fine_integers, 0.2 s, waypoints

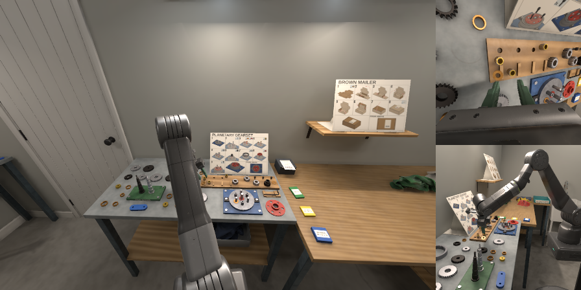R 633 24 936, -2 -44 -90, -3 -90 44, 36. Base. Camera -77 -7 1553, 87 -8 -49, -9 -100 0
63343,2373,93559,26887,-471,-129,3569,0,0,0

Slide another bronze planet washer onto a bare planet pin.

63398,2307,93511,27460,2581,-295,3286,6,20,0
